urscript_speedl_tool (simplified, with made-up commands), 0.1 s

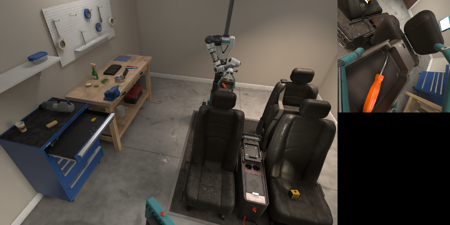R 667 1103 1967, -24 73 -63, -94 -35 -5, 175, tips 0 -102 194, 108 62 182, -99 61 189. Base. Camera 1748, 0 60 80, 100 0 0

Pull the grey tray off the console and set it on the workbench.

speedl(in_tool([-0.006, 0.002, 0.008, 0.00, 0.00, 0.00]), a=5)
rq_move(0)
set_thumb([0.000, 0.000, 0.000])
set_index([0.000, 0.000, 0.000])
set_middle([0.000, 0.000, 0.000])
set_base([-0.039, -0.234, -0.25])
